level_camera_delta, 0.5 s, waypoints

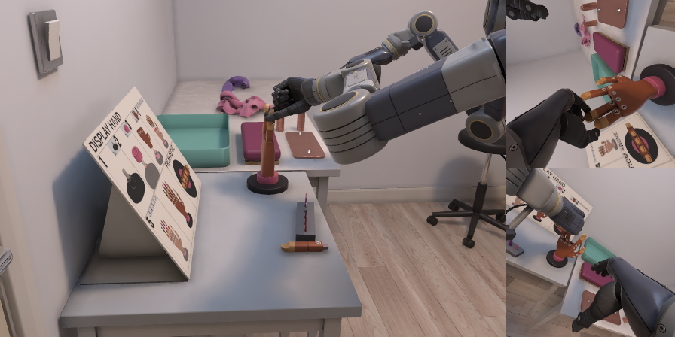R 270 273 1160, -20 98 1, -98 -20 8, 96, tips 15 -12 123, 21 106 124, 4 106 125, -13 107 122, -28 104 102. L 43 292 1037, -88 47 -6, 7 1 -100, 13, tips 13 -27 124, 15 -66 126, 6 -43 74, -10 -40 66, -22 -39 60. Base. Camera 494, 0 38 92, 100 0 0

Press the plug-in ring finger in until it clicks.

R500500500 L499498500499500499487t509495499i502510497m500499500r500500500l500500499 B500500500
